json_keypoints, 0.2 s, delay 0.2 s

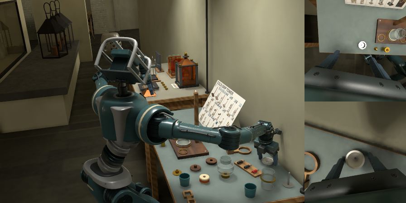R 561 -457 20, 26 1 -97, 3 -100 0, 74. L 400 277 269, 20 -15 -97, -61 -79 0, 92. Base. Camera -712 -1252 897, 55 76 -35, 79 -61 -7
{"right": {"points": [529.8, -458.0, 136.4, 559.0, -410.1, 20.4, 562.3, -504.0, 20.5]}, "left": {"points": [376.5, 294.8, 385.1, 366.0, 232.7, 268.6, 434.2, 321.4, 268.9]}, "base": [0.0, 0.0, 0.000]}

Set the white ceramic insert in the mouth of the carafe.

{"right": {"points": [529.7, -457.5, 135.6, 559.9, -429.9, 19.7, 561.3, -483.8, 19.7]}, "base": [-0.1, -0.2, 0.000]}
